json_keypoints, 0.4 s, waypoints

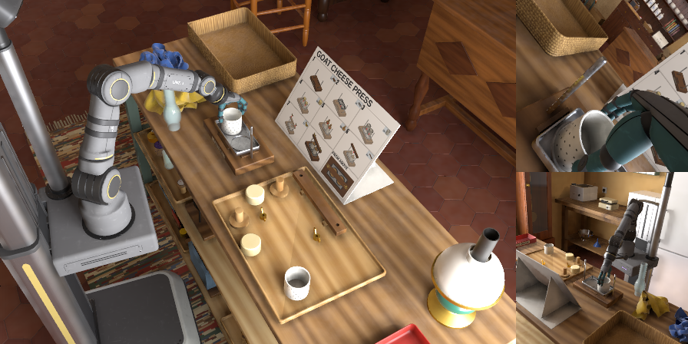R 495 257 898, 0 0 -100, 95 31 0, 65, tips 13 -1 105, 18 76 106, 4 77 106. Camera 149 -1021 2084, 22 63 -74, 95 -32 1
{"arm": {"points": [495.3, 258.0, 1017.5, 454.7, 244.2, 897.7, 535.3, 270.6, 897.3], "thumb": [13.2, -0.6, 104.9], "index": [17.6, 76.4, 105.6], "middle": [3.6, 77.2, 105.6]}}

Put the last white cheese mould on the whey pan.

{"arm": {"points": [499.4, 230.0, 1063.7, 451.3, 214.8, 943.8, 547.5, 244.3, 943.7], "thumb": [13.2, -9.6, 103.9], "index": [17.7, 88.6, 103.7], "middle": [3.6, 89.2, 105.6]}}
